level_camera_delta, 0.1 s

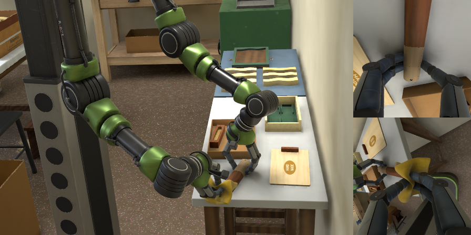R 53 748 1155, 38 80 46, -33 59 -74, 0, tips 0 -12 145, 12 3 146, -12 4 146. L 144 810 1360, 1 100 0, -88 1 48, 29, tips 0 24 144, 12 -22 146, -12 -22 146. Base. Camera 826, -3 42 91, 100 7 0

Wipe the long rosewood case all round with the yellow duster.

R500500500t500514494i500491496m500491496 L497499498500498500499t500502500i500499500m500499500 B500500500
